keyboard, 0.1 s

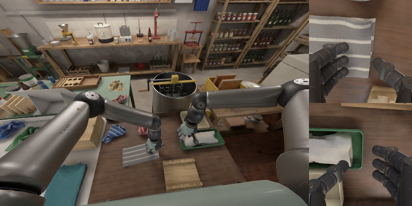R 198 628 298, 1 100 -1, -98 1 -22, 38, tips 0 -28 145, 23 27 147, 0 27 147, -23 27 147. L 1 742 266, 1 100 -1, 98 -1 21, 37, tips 0 28 145, 23 -27 147, 0 -27 147, -23 -26 147. Base. Camera 777, 0 73 69, 100 0 0

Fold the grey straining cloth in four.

R> x1 L> f3
